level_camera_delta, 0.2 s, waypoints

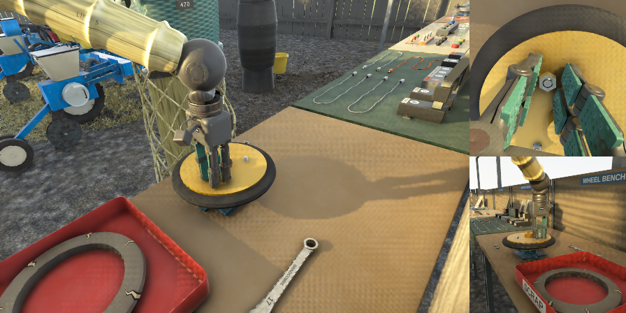R -67 354 472, 0 100 0, -61 0 79, 24. Base. Camera 462, -4 55 83, 100 7 0

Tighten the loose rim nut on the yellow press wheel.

R501500501500449500500 B500500500
